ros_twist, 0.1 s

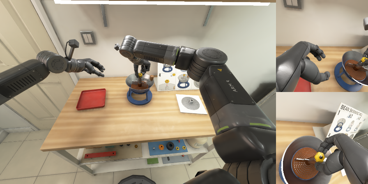R 595 -230 194, 1 0 -100, 51 -86 0, 32, tips 14 23 124, 24 70 125, 6 70 125, -10 40 66, -21 39 59. L 614 -10 243, -6 -70 -71, -100 9 0, 40, tips 15 -19 124, 24 -74 125, 7 -75 125, -10 -41 66, -21 -39 60. Base. Head -20 41. Camera 87 -29 549, 69 -26 -68, -34 -94 1

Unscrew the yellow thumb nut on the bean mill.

right_twist: {linear: {x: -0.005, y: 0.001, z: 0.002}, angular: {x: -0.05, y: -0.03, z: -1.40}}
right_gripper: {position: 0.023}
right_thumb: {thumb_x: -0.004, thumb_y: 0.013, thumb_z: 0.000}
right_index: {index_x: 0.000, index_y: -0.015, index_z: 0.000}
right_middle: {middle_x: 0.000, middle_y: -0.012, middle_z: 0.000}
right_ring: {ring_x: 0.000, ring_y: 0.000, ring_z: 0.000}
right_little: {little_x: 0.000, little_y: 0.000, little_z: 0.000}
left_twist: {linear: {x: 0.000, y: 0.000, z: 0.000}, angular: {x: 0.00, y: 0.00, z: 0.00}}
left_gripper: {position: 0.041}
left_thumb: {thumb_x: 0.000, thumb_y: 0.000, thumb_z: 0.000}
left_index: {index_x: 0.000, index_y: 0.000, index_z: 0.000}
left_middle: {middle_x: 0.000, middle_y: 0.000, middle_z: 0.000}
left_ring: {ring_x: 0.000, ring_y: 0.000, ring_z: 0.000}
left_little: {little_x: 0.000, little_y: 0.000, little_z: 0.000}
cmd_vel: {linear: {x: 0.000, y: 0.000}, angular: {z: 0.00}}
head: {pan: 0.00, tilt: 0.00}
